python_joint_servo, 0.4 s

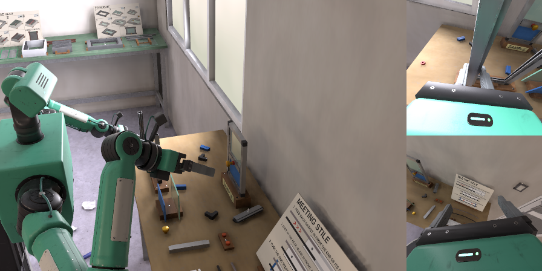R joints 75 73 -18 127 -95 94 11, 470 -368 636, 83 17 -53, 41 -84 36, 110. L joints 97 112 -131 113 -51 -8 126, 441 610 172, 90 0 -44, 1 -100 0, 27. Torso joints 777. Base. Camera 260 -1249 1253, 22 84 -50, 97 -26 -1
right.servo_j([1.304, 1.270, -0.307, 2.223, -1.664, 1.638, 0.187])
right.gripper.move(0.110)
left.servo_j([1.688, 1.950, -2.287, 1.968, -0.881, -0.133, 2.205])
left.gripper.move(0.027)
torso.move(0.777)
base.move(0.000, 0.000, 0.000)

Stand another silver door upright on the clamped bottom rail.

right.servo_j([1.304, 1.272, -0.305, 2.224, -1.662, 1.638, 0.188])
left.servo_j([1.752, 1.837, -2.332, 1.876, -0.850, -0.135, 2.235])
left.gripper.move(0.017)
